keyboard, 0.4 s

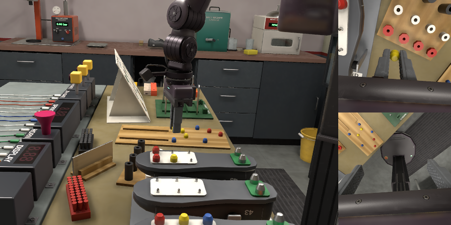R 226 -103 1370, 0 100 0, 58 0 81, 110. L 33 317 830, 0 100 0, -25 0 97, 15. Base. Camera 487, 2 32 95, 100 -5 0

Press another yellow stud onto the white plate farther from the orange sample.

L> a5 r3 s74 e1 x15
